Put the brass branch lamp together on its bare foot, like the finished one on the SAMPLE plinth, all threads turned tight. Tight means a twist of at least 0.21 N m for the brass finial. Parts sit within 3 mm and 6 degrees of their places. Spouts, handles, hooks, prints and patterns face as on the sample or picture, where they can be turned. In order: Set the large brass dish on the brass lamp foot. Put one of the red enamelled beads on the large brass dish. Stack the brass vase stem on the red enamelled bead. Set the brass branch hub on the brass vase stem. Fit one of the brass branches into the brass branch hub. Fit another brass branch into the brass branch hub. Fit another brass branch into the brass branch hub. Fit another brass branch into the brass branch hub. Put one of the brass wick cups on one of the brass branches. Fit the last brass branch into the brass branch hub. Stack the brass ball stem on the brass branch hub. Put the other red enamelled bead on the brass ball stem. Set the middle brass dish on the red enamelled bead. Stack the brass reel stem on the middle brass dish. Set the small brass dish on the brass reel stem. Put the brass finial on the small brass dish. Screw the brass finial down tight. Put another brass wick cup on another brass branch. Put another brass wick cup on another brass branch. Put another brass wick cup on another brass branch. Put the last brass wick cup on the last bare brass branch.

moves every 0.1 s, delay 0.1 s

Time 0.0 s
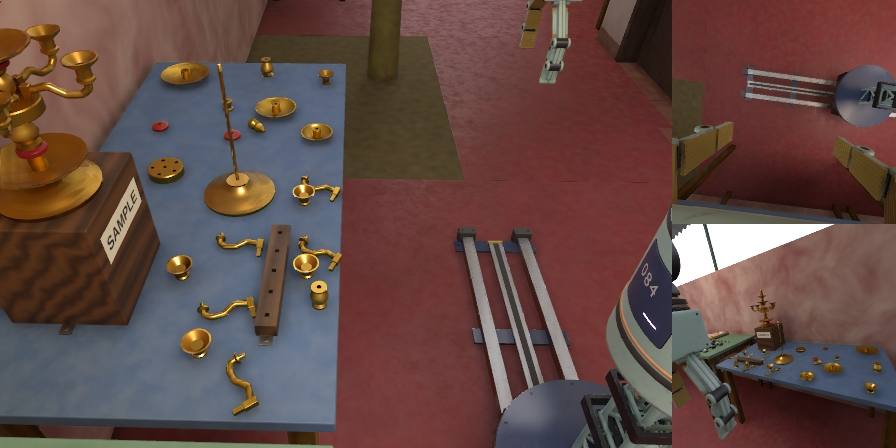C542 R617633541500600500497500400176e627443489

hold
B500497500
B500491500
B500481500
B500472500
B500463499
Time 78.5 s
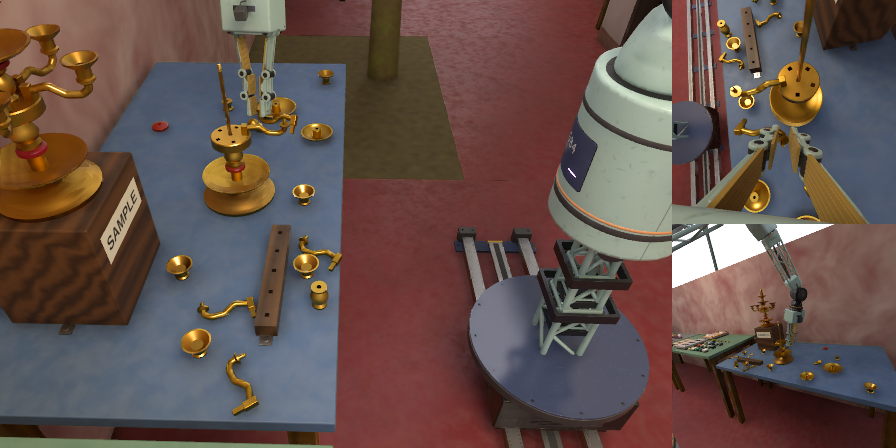C542 R453647524500597474406509534020e522474521

R462473500522504493500
R461473497523505493500
R459475493524506493500
R460480490524507493500
R464485489523508494500
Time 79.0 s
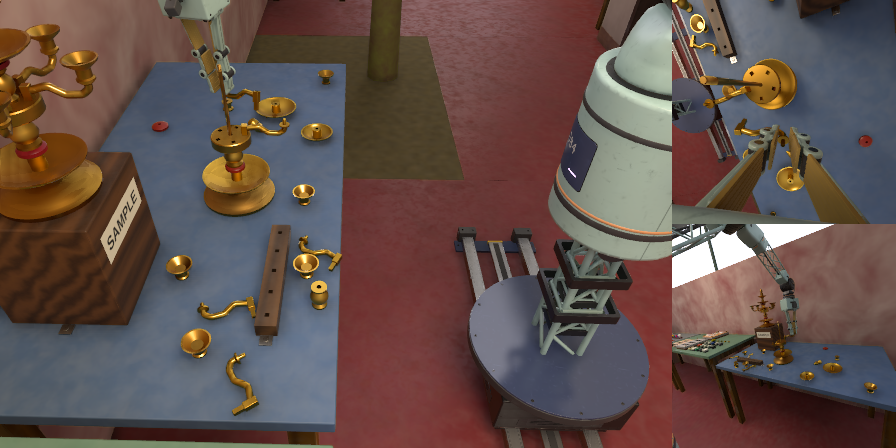C542 R432633523514598511411508544020e514478498

R472494489519506496500
R480500489513504498500
R488504492508502499500
R494505495
R498504497
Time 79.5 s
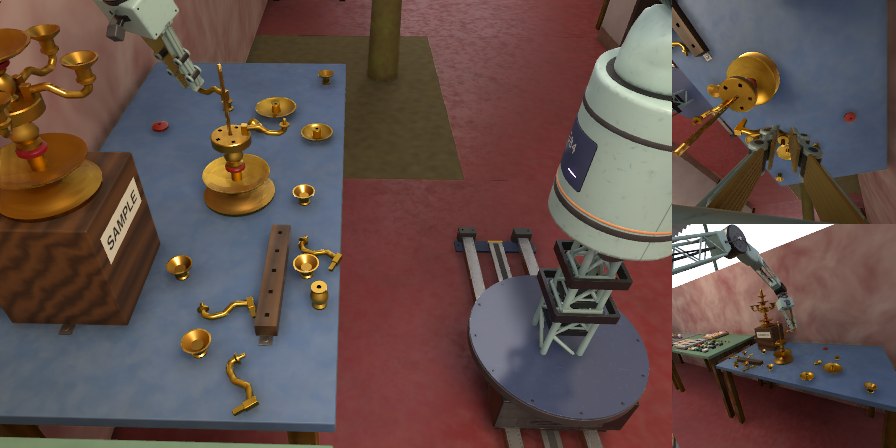C542 R419629517524590536416501555020e502497482

hold
hold
hold
hold
hold
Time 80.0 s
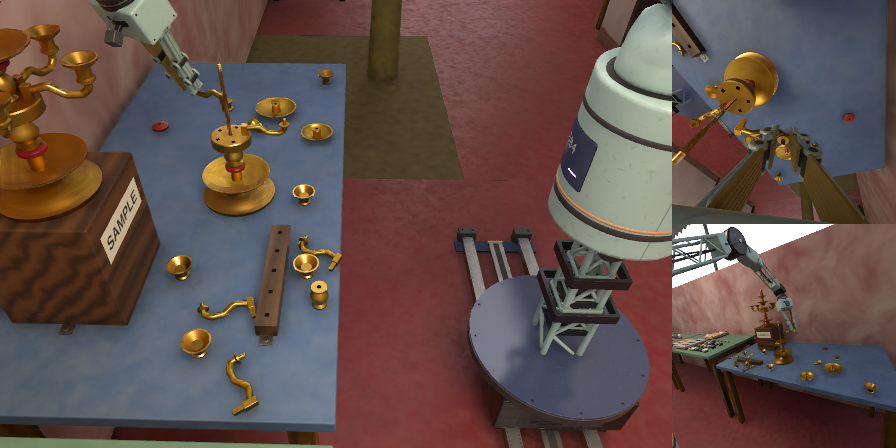C542 R418630517524590537416500555020e502497481

R497503494
R494506488
R492511486
R493513488500500500500
R496513493
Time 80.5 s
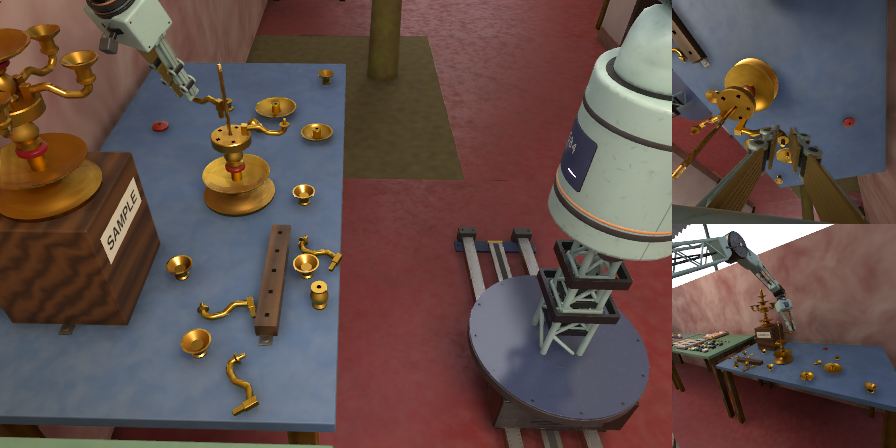C542 R416633512524590536416500555020e500502479

R498510497499500501500
R499508499
R500509500
R501510500
R500510500
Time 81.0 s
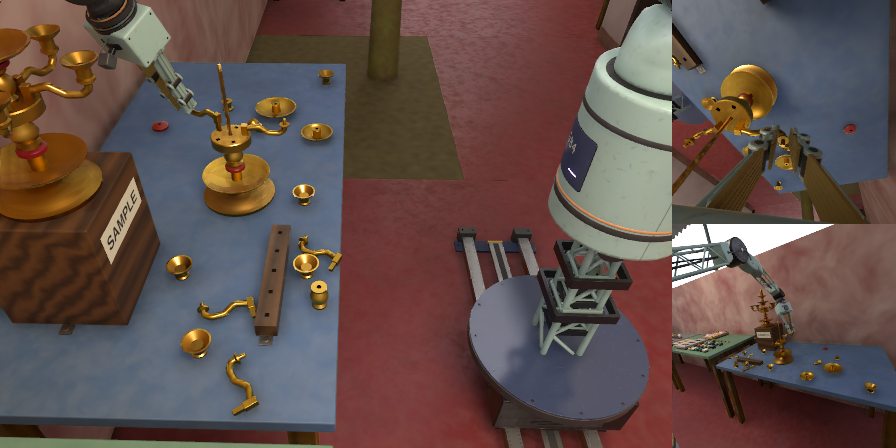C542 R415640511524590536416500555020e498506478

R500509500
R500507500
hold
R500500500
R500499500499500500500
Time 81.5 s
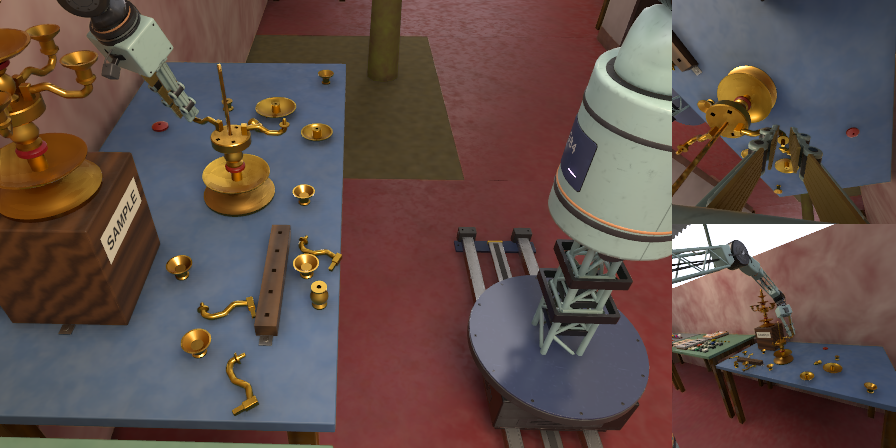C542 R415644511524590536416500555020e497508478

hold
hold
R500500500500500500517
hold
hold
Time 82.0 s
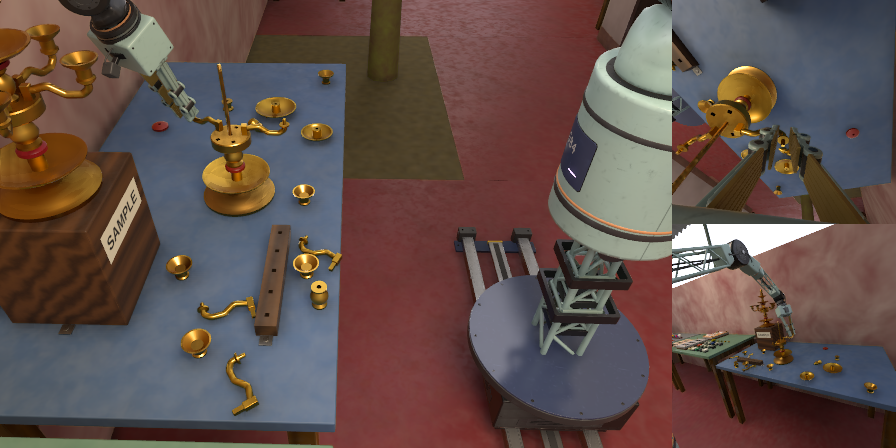C542 R415644511523591535416500555020e497508479

hold
hold
hold
hold
hold
R500493499
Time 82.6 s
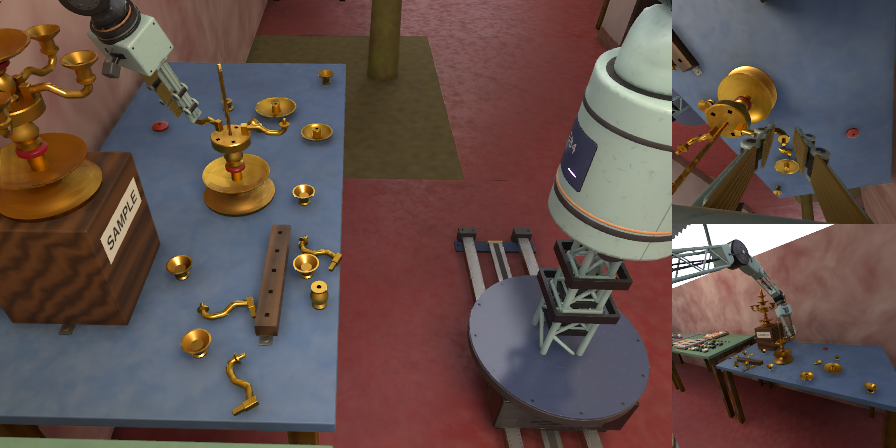C542 R415643511523591535416500555038e497508479

R499487497
R499483493500498500500
R501486489499494501500
R506491480496487502500
R512497471494480503500
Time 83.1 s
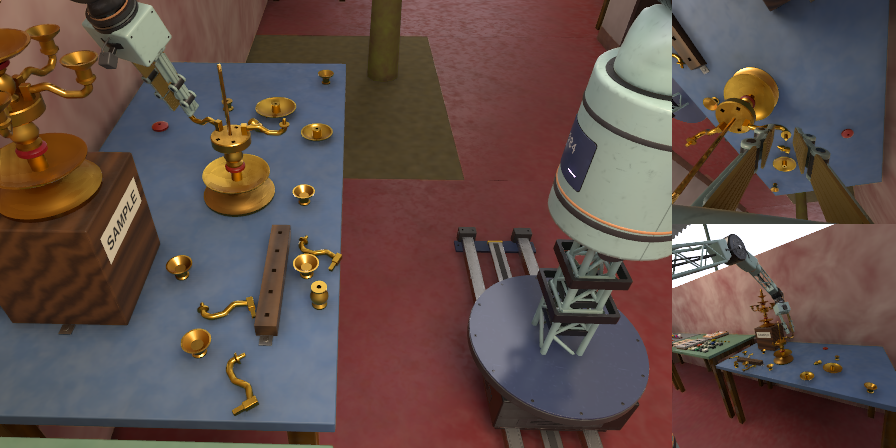C542 R415637507520591535413500549038e500502477

R517504460492473503500
R521507453490468503500
R522509448490466501500
R523511445490465500500
R522514442491465498500
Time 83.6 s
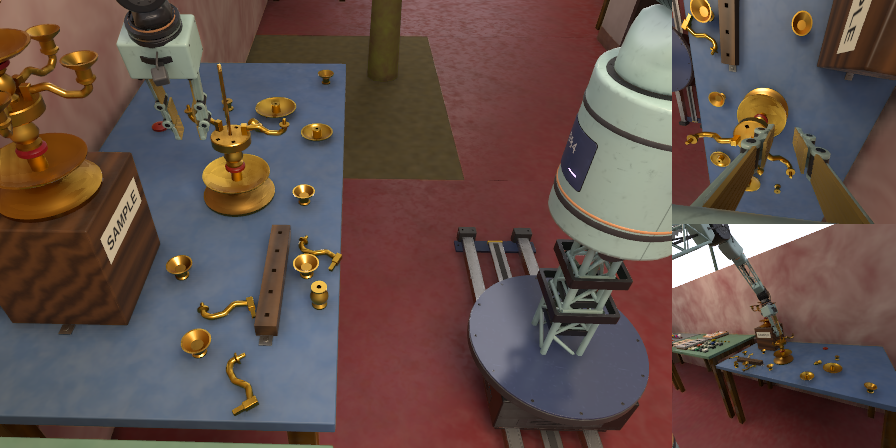C542 R425641482497596527400499493038e511479467

R523514441492465497504
R522516439494464497500
R522515438495464496505
R521515437496464496500
R520517437497465496500
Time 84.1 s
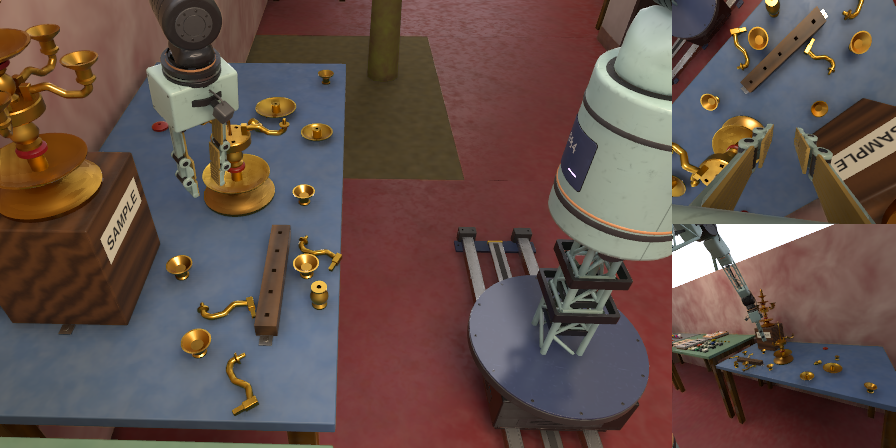C542 R438648449488598513428500431043e518471452

R520517436497465496500
R520517436498464496500
R520518437499464497500
R520519436499465497500
R520521438499466498500
